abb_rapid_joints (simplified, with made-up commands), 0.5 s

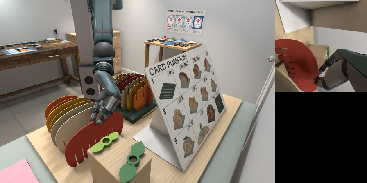R joints 90 97 40 -19 -57, 41 -792 970, -51 -55 -66, 67 -73 10, 3, tips 15 34 124, 16 59 126, 7 44 74. Torso joints 941. Base. Camera 109 -1153 1246, 11 87 -47, 99 -12 1
MoveAbsJ [89.9,97.5,39.7,-19.1,-57.3], v10, fine, tool0;
g_MoveTo 2.5;
Set_thumb [15.1,33.9,124.2];
Set_index [15.7,59.3,126.0];
Set_middle [6.7,43.6,74.1];
Set_torso [940.8];
Set_base [0.0,0.0,0.0];

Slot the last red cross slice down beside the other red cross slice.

MoveAbsJ [89.8,98.4,38.5,-18.9,-57.3], v10, fine, tool0;
g_MoveTo 0.0;
Set_thumb [15.1,37.9,124.2];
Set_index [16.7,52.3,125.0];
Set_middle [6.6,43.7,73.5];
Set_base [0.1,0.0,0.0];
